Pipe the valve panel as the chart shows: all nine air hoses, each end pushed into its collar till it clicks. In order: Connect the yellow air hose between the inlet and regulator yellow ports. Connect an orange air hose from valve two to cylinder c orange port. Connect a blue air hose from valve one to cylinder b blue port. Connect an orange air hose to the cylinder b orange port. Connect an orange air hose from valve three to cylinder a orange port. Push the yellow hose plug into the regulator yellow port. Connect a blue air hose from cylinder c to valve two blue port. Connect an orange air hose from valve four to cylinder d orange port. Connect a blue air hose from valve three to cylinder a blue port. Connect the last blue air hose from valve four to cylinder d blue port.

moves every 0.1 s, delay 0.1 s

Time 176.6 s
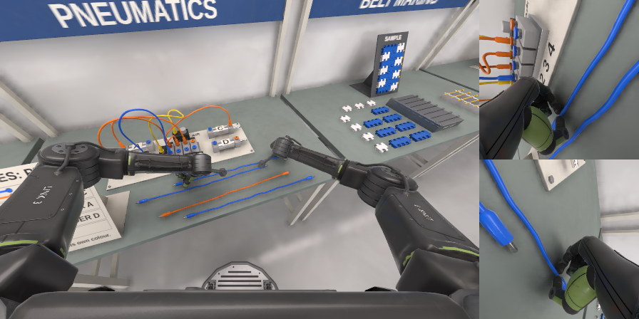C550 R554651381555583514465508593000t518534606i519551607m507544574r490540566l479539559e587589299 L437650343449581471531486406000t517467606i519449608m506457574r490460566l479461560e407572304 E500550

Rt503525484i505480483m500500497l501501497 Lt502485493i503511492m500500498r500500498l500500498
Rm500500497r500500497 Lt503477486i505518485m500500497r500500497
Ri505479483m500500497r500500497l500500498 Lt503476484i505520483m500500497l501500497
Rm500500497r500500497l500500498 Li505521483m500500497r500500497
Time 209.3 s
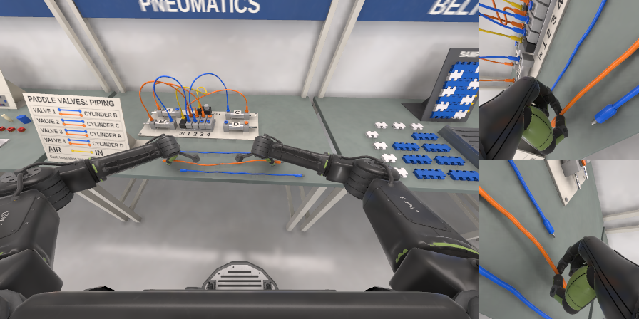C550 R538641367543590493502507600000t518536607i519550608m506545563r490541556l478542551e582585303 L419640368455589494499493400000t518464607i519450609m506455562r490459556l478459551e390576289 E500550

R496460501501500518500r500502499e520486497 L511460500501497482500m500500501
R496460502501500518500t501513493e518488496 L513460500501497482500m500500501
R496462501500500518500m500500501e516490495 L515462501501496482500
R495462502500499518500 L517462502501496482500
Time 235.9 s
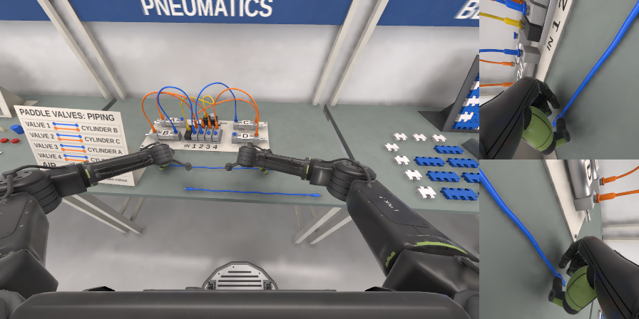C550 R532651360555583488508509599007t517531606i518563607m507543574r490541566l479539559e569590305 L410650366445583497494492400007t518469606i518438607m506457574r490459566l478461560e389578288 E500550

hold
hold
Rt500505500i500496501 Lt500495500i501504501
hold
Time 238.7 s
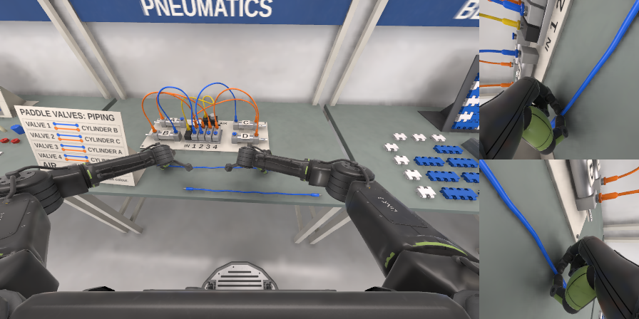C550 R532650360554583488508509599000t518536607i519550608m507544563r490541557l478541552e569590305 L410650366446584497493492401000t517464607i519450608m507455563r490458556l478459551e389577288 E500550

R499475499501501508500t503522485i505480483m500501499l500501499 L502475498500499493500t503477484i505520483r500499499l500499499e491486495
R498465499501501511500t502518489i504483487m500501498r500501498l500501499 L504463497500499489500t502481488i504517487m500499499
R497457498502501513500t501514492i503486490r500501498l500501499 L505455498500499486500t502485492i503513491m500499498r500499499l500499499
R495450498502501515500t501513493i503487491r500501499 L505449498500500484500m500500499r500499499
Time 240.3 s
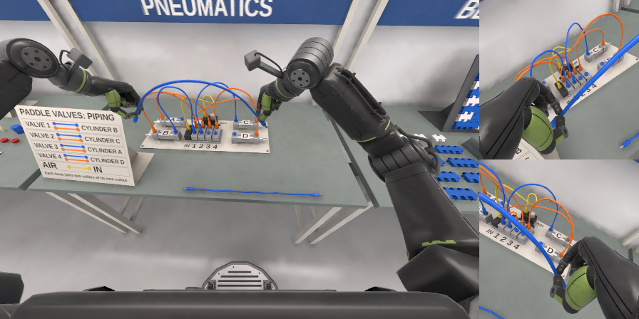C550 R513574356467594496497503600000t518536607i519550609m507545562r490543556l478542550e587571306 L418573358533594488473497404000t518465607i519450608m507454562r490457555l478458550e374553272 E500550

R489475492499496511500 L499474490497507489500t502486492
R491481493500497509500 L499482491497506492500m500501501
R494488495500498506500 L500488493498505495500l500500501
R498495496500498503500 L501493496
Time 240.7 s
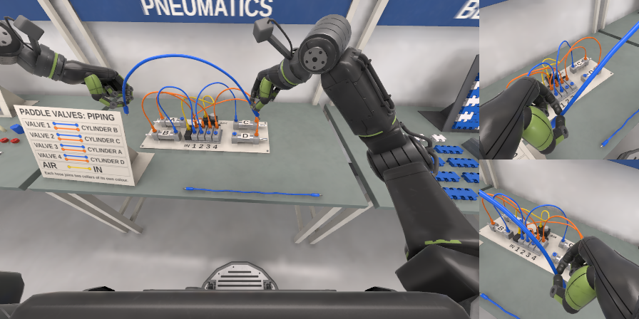C550 R508566353455589494492503600000t518536607i519550609m507545562r490543556l478542550e586570307 L417565355543588481464498407000t518465607i519450608m507455563r490457555l478458550e374552273 E500550

R501498498 L501497498
hold
hold
R501499499
hold
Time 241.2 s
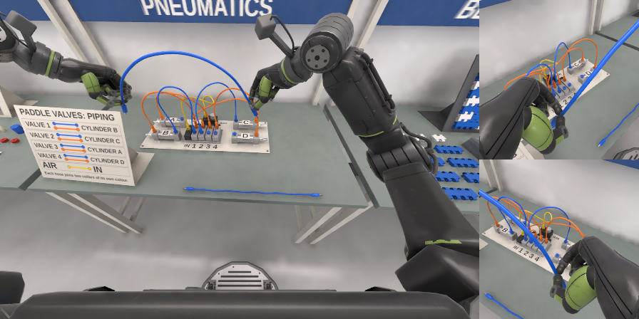C550 R508565353455589494491502600000t518536607i519550609m507545562r490543556l478542550e586571307 L417565354544588481463498407000t518465607i519450608m507455563r490457555l478458551e374552273 E500550

L502500499
L502501499
hold
hold
hold
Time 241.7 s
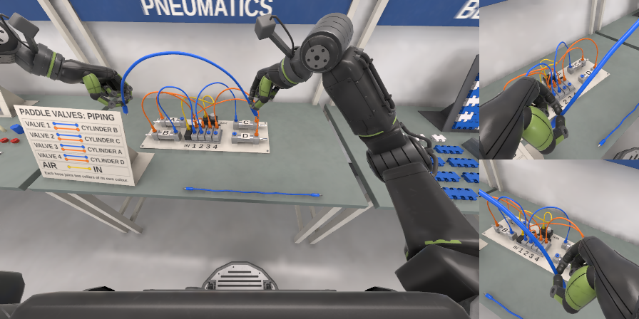C550 R508565353455589494491502600000t518536607i519550609m507545562r490543556l478542550e586571307 L417565355544588481463498407000t518465607i519450608m507455563r490457555l478458551e374553273 E500550

B500501499
B501504496
B503510491
L500499499 B505517486
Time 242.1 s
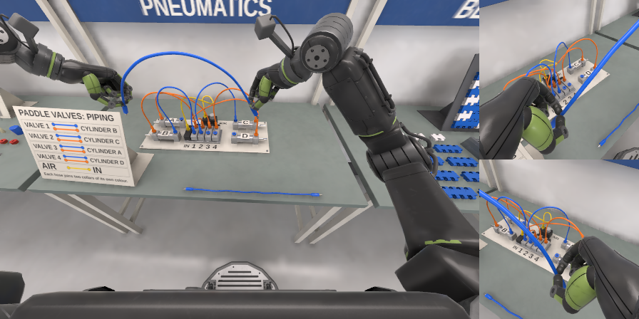C550 R507565353454589494491502600000t518536607i519550609m507545562r490543556l478542550e585571307 L417565355543588481463498407000t518465607i519450608m507455563r490457555l478458551e373553274 E500550

B506523481
B508528476
B510533470
B512539466
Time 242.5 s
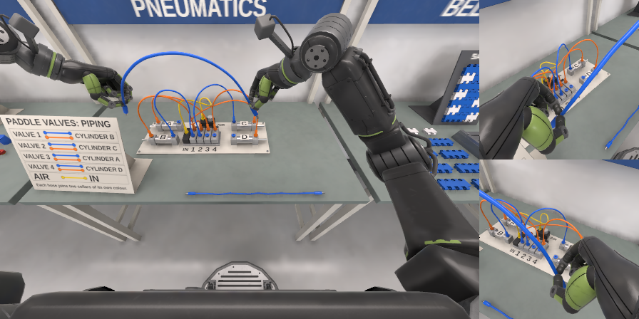C550 R507565353454589494491502600000t518536607i519550609m507545562r490543555l478542550e585571307 L417565355543588481463498407000t518465607i519450608m507455563r490457555l478458551e374553274 E500550

B513543462
B514547458
B516551455
B517554452
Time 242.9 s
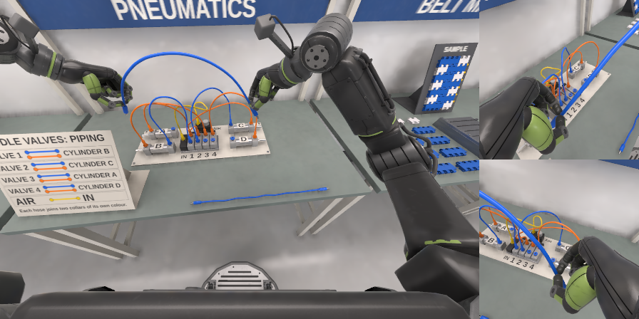C550 R507565354454589494491502600000t518536607i519550609m507545562r490543556l478542550e585571307 L417565355543588481463498407000t518465607i519450608m507455563r490457555l478458551e374553274 E500550

B518557449
B519559447
B520561447
B520562446
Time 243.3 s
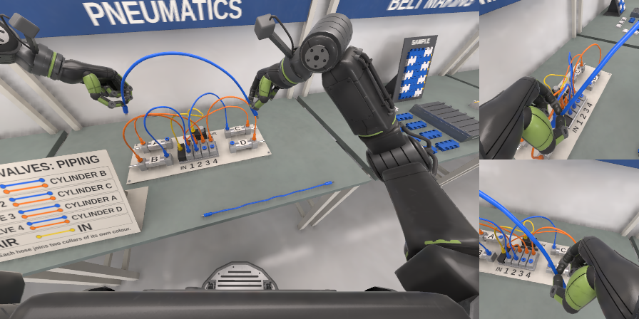C550 R508565354455589494491502600000t518536607i519550609m507545562r490543556l478542550e586571307 L417565355544588481463498407000t518465607i519450608m507455563r490457555l478458551e374553274 E500550

B520562445
B520562444
L502498498500500500500 B520561445
B519559447
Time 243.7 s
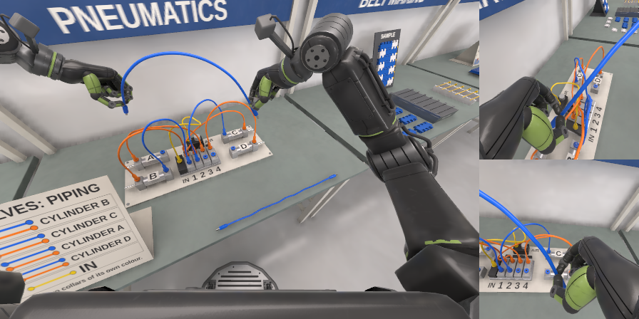C550 R508565353455589494491502600000t518536607i519550609m507545562r490543556l478542550e586571307 L418565355544588481463498407000t518465607i519450608m507455563r490457555l478458551e375553274 E500550

L502498499 B518558449
B517555451
B517552454
B515548457
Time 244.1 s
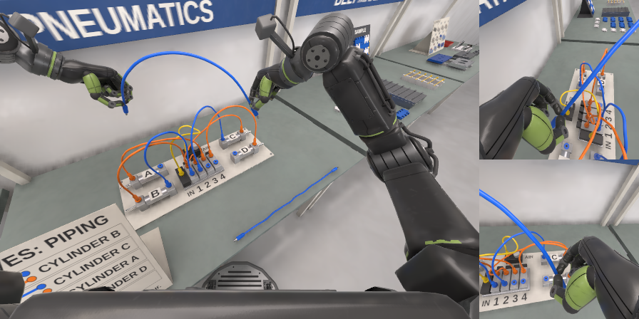C550 R508565353455589494491502600000t518536607i519550609m507545562r490543556l478542550e588571307 L418565355544588481463498407000t518465607i519450608m507455563r490457555l478458551e377552271 E500550

B514545461
B512540465
B511535469
B508529474
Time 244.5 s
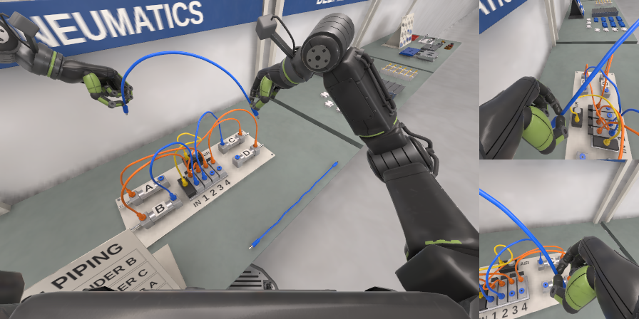C550 R508565353455589494491502600000t518536607i519550609m507545562r490543556l478542550e587571306 L418565354544588481463498407000t518465607i519450608m507455563r490457555l478458551e375552273 E500550

B507524479
B505519483
B504513489
B502506494
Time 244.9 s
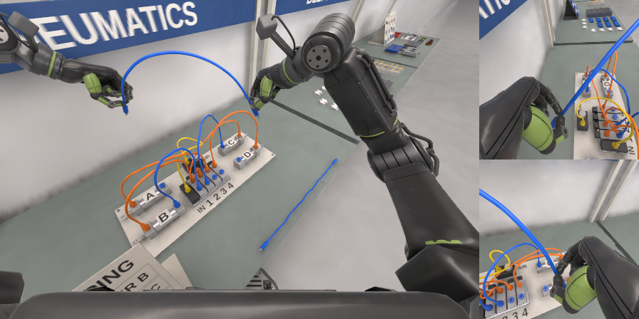C550 R508565353455589494491502600000t518536607i519550609m507545562r490543556l478542550e587571306 L418565354544588481463498407000t518465607i519450608m507455563r490457555l478458551e375552273 E500550

hold
hold
hold
hold
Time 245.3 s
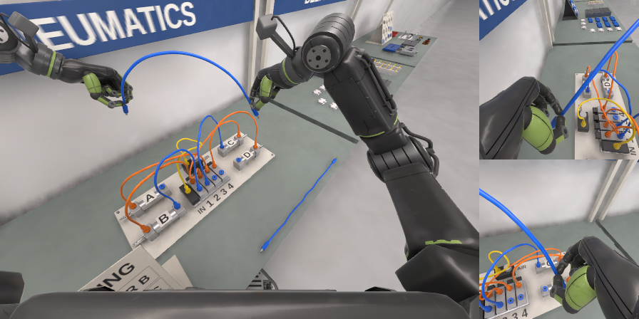C550 R508565353454589494491502600000t518536607i519550609m507545562r490543556l478542550e586571306 L418565354544588481463498407000t518465607i519450608m507455563r490457555l478458551e374552273 E500550

hold
hold
hold
hold
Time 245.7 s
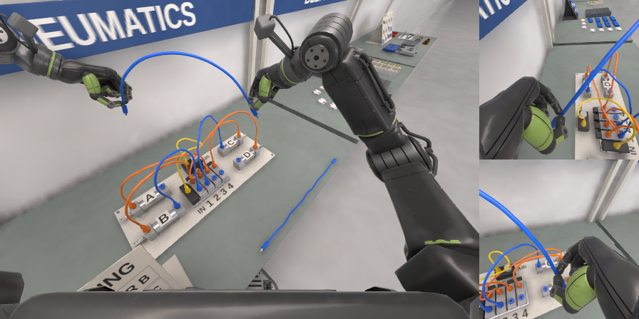C550 R508565353455589494491503600000t518536607i519550609m507545562r490543556l478542550e586571307 L417565354544588481463498407000t518465607i519450608m507455563r490457555l478458551e374553273 E500550

L502498498
hold
hold
R497507497500499502500 L500506496499502498500
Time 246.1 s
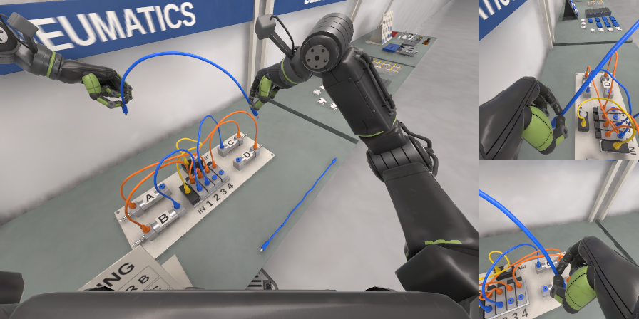C550 R508565353455589494491502600000t518536607i519550609m507545562r490543556l478542550e586571307 L417565354544588481463498407000t518465607i519450608m507455563r490457555l478458551e374553273 E500550

R493516494500498505500 L499514493498505495500
R490526492499497508500 L499523489497507493500
R486532490499496510500 L499529486497508492500
R482538489499495511500 L500535483496510490500
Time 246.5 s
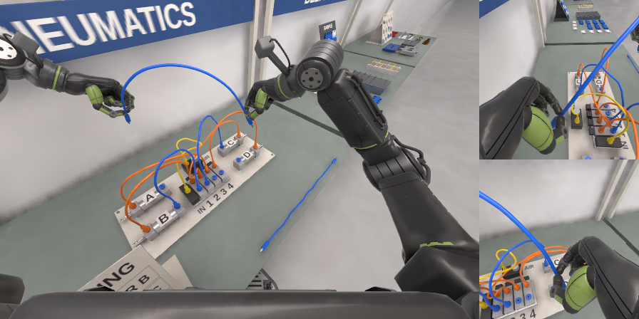C550 R504574351448585491488502599000t518536607i519550609m507545562r490543555l478542550e587577304 L417573351549584475456498410000t518465607i519450608m507455563r490457555l478458551e373555272 E500550

R479541488499495512500 L501537481494511489500
R476542487499496513500 L504539479494511489500
R474541487499497513500 L507539479494511490500
R471538487498497512500 L510539477493511491500
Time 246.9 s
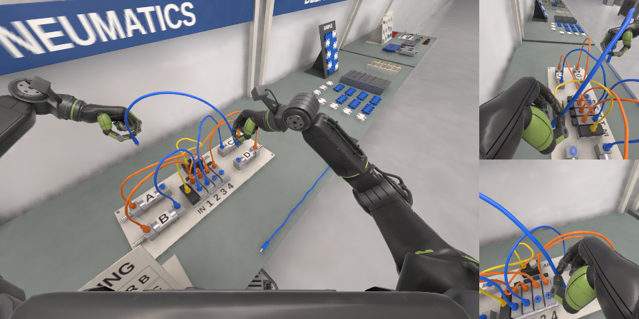C550 R492593346433573486480501598000t518535607i519550609m507545562r490543556l478542550e586598294 L418591342556571458441500420000t518465607i519450608m507455563r490457555l478458551e373564269 E500550

R469534488498498511500 L513536475494511492500e502512500
R470529489499500509500 L515532477495509493500t501486492
R473524490499501507500t501515492i503486490 L515526479496506495500
R478518493t501514492i503487490 L514520483497504497500
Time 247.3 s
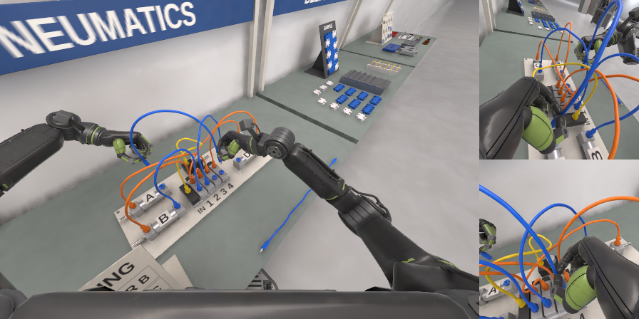C550 R478606341424563483479500598000t518536607i519550609m507545562r490543556l478542550e578610288 L424605332557562446431500428000t518465608i519450608m507455563r490457555l478458551e373569268 E500550

R484513495500500502500 L512514487
R492507497 L507507493
L503502497500500500500
hold
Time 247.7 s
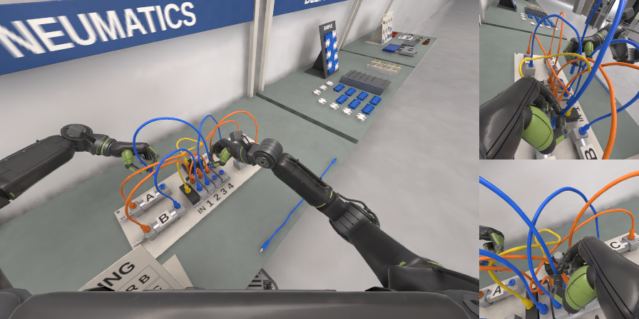C550 R474610341423562483478500598000t518536607i519550609m507546562r490543556l478542550e575612286 L427609329557560444429500429000t518465608i519450608m507455563r490457555l478458551e373571266 E500550

hold
hold
hold
R501498499 L501497499
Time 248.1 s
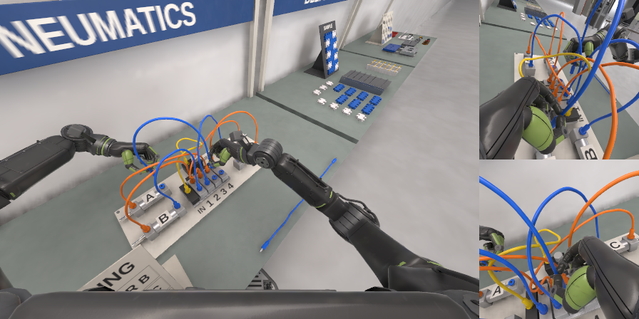C550 R474610341423562483479500598000t518536607i519550609m507546562r490543556l478542550e575612286 L427609329557560444429500429000t518465608i519450608m507455563r490457555l478458551e373571267 E500550

R501497499 L501496500
hold
hold
hold
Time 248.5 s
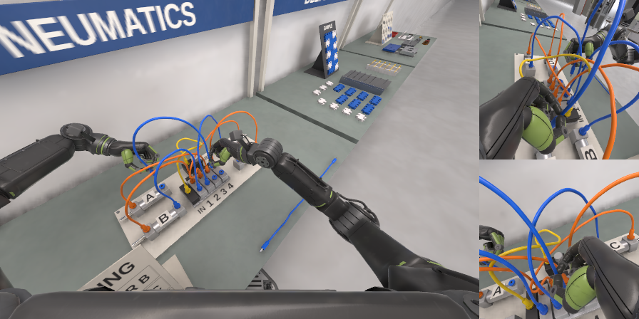C550 R474610341423562483479500598000t518536607i519550609m507546562r490543556l478542550e575612287 L427609329557560444429500429000t518465608i519450608m507455563r490457555l478458551e373571267 E500550

hold
hold
hold
hold
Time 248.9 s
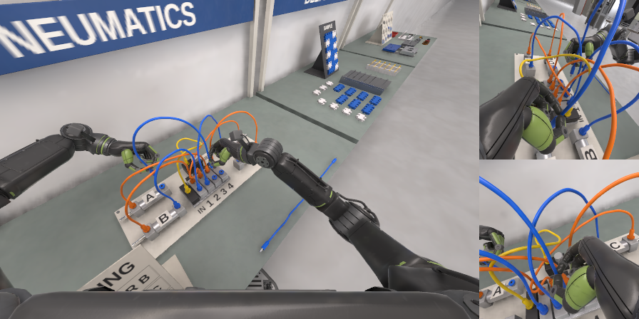C550 R474610341423562483479500598000t518536607i519550609m507546562r490543556l478542550e575612287 L427609329557560444429500429000t518465608i519450608m507455563r490457555l478458551e373571267 E500550

hold
R501507499502500501500 L501507498499500500500
R501516500504500501500 L501516498498500500500
R501520501504501501500 L501520498497500501500
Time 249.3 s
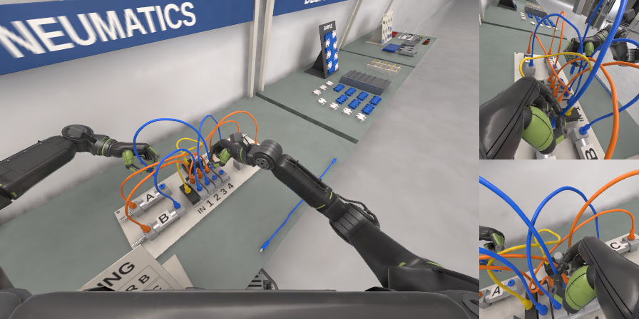C550 R474613341423562485478497598000t518536607i519550609m507546562r490543556l478542550e575614285 L427612329557559443429499429000t518465608i519450608m507455563r490457555l478458551e374572267 E500550

R501519501504501501500 L501519498497500501500
R500519500504500501500 L501519499i503512491
R501518500 L501518498499500501500
R501511499502500500500 L501511498
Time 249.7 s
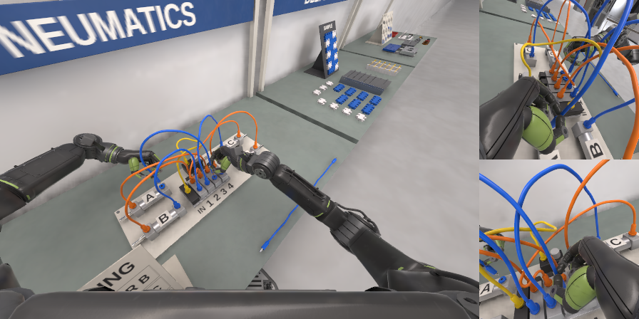C550 R473622342422562488479492597000t518536607i519550609m507546562r490543556l478542550e576617280 L427621329556558441429496429000t518465608i519450608m507455563r490457555l478458551e375575269 E500550

R501503499
L501499499500500500500
L501498499
hold
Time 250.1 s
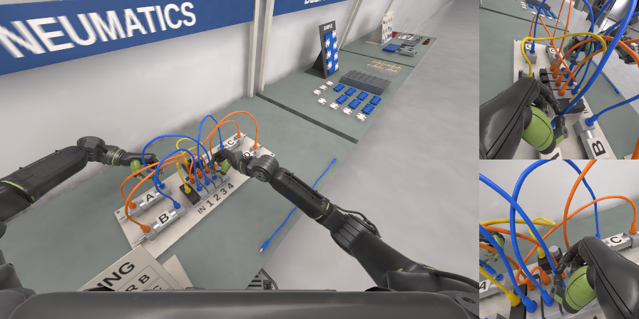C550 R473623342422562489479491597000t518536607i519550609m507546562r490543556l478542550e576617280 L427622329556558441429496429000t518465608i519450608m507455563r490457555l478458551e375576269 E500550

hold
R501501499 L501501499
R501503499 L500503500
R501504499 L501504500
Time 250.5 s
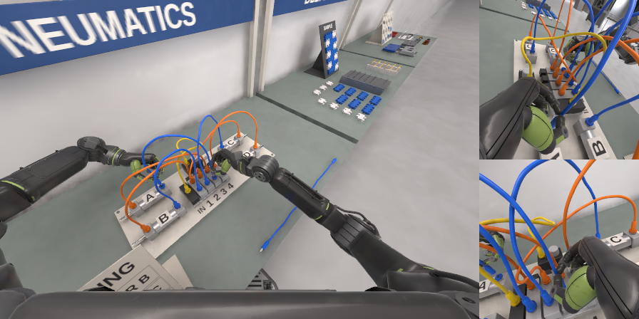C550 R473624342422562489479491597000t518536607i519550609m507546562r490543556l478542550e576617280 L426623329556558441429496429000t518465608i519450608m507455563r490457555l478458551e376576269 E500550

R501504499 L501504499
R501505499 L501506498
R501507499 L501508499
R501505499 L501506499
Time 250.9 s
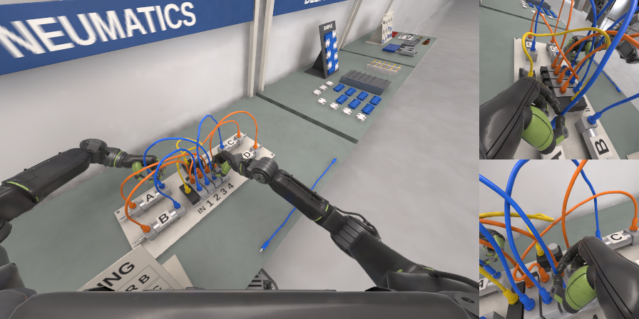C550 R473626342422562489479491597000t518536607i519550609m507546562r490543556l478542550e576618279 L426625329556558441429496429000t518465607i519450608m507455563r490457555l478458551e376578270 E500550

Rt501515492i503486490 Lt501483490i503514489
Rt502517490i504484488 Lt502481489i504516488
Rt502519488i504482486 Lt502479487i504518486
R501503499499500499500t503522485i505480483l500499501 L501501499501500501500t503476484i505521483
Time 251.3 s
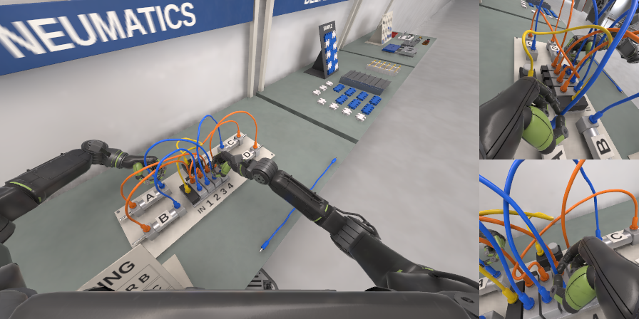C550 R473626342422562489479491597000t518536607i519550608m507546562r490543556l478542550e575618279 L426626329556558441429496429000t518465607i519450608m507455563r490457555l478458551e376578270 E500550

R502505499501500494500t503524483i505478481e500496505 L500503500505500504500t504474481i506522480
R503507498502501488500t504525482i506478479 L500505501508501508500
R503507498503501485500 L500507501510501511500t503474482
R502509499503501485500 L501509499510501511500
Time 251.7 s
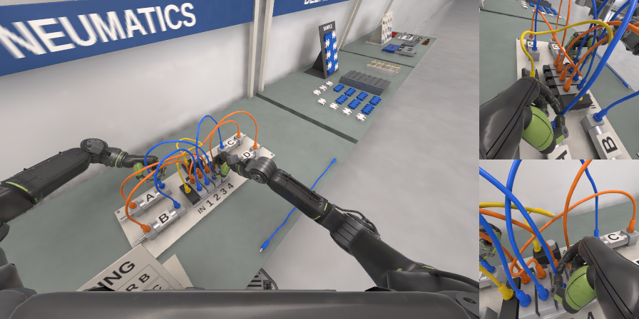C550 R474628342429570491479491597000t518536607i519550608m507546562r490543556l478542551e575617281 L426627330551566445429497430000t518465607i519450608m507455563r490457555l478458551e375577270 E500550

R502511500502501490500 L500510498507500507500
R502513500i505478480 L500510499
R503512500
hold
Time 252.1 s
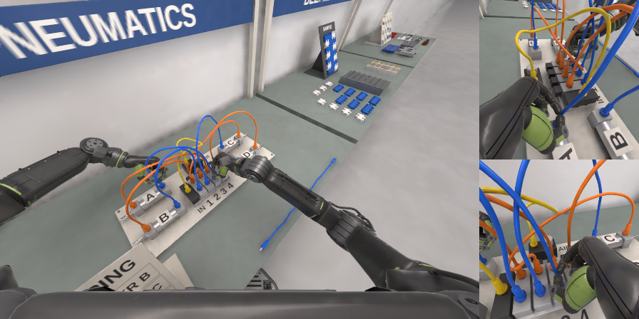C550 R474629343436577493478491597000t518536607i520550608m507546562r490543556l478542551e573616284 L426629331546574452429497429000t518465607i519450607m507455563r490457555l478458551e374575268 E500550

Rt503525483 Li505522481
hold
R501508500 L500507499
R500501500 L501500498
R500495500 L501493498
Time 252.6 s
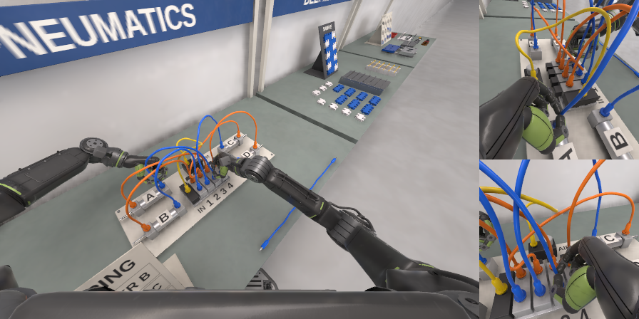C550 R474629342436577493479491597000t518536607i520550608m507546562r490543556l478542551e573616284 L426629331546574451429497429000t518465607i520450607m507455563r490457555l478458551e374575268 E500550

R500494500i505478480 L501493498i505522481
R500495499t503525482
Rt503522485i505480483l501501499 Lt503477485i505520484m500499499
Rt502518489i504484487m500500499r500501499 L502497498t502481488i504516487m500499498r499499499l500499499
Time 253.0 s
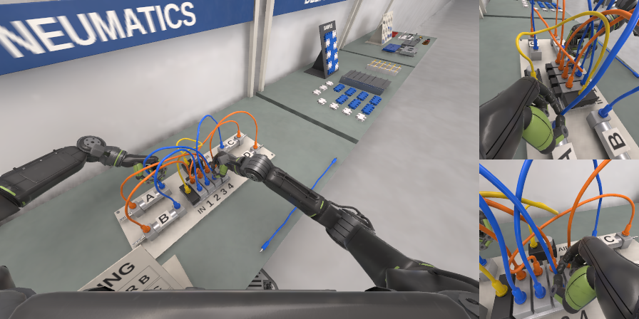C550 R474628341437577493479492597000t518536607i519550608m507546562r490543556l478542551e573616283 L426627330545574451429496429000t518464608i519450608m507455563r490457555l478458551e374574266 E500550

Rt502519488i504482486 Lt502486492i503513491
Rt502520487i504482485m499500500 Lt501485491i503513490m500500499
R502497499t502515491i503488490m500499503r500499502l500498502 L501496499t501489493i502508493m500501503r500501502l500501501
R504495499t500504496i500502496m500499504r500497506l500499504 L499495501t500497496i500497497m500503506r501502506l501501504e501496504
R510492501t500496500i499511499m500498506r500497507l501498508 L496490505t500503499i499489499m499502512r501503510l501502507
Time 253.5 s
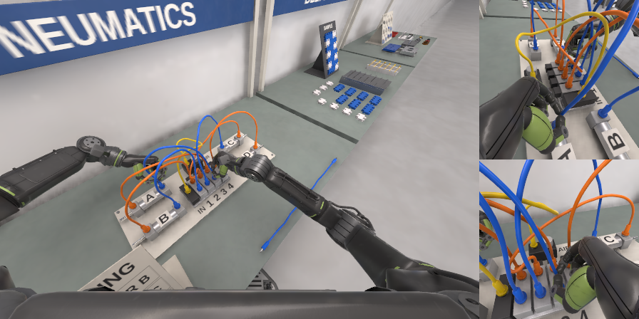C550 R474628341437577493479492597000t518536607i519550609m506545562r490544555l478542550e573616283 L426627329545574451429496429000t518465608i519449609m507455561r489456555l477458550e373574265 E500550

R516487503t500495500i499512499m499499510r500498508l500499505 L492483509t500505500i498488499l501502505
R524482504500500499500t500494500i498511501 L487476513500500501500t501506501r500500504
R528476505i499504501r500500504l500500502 L483470517t500503500i499497500r500500502l500500502
R530467506 L481463520m500500501r500500502l500500502
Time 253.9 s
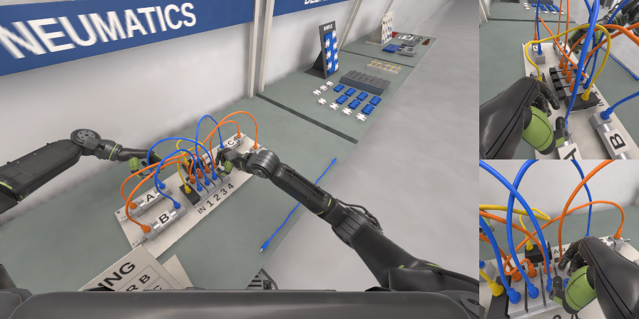C550 R482622343437578493479491597007t518531606i518563608m506543573r490540565l478540557e580612285 L421619335545575451429497429007t518469607i518437607m506457573r490459564l478460556e374571270 E500550

R531460506i500499500 L481458519
R530456505500500499500l500499501 L484455516500500501500t500499500
R530455504500500498500 L488456513501499502500l501501501
R531456502500500496500e519471514 L494458509503498503500
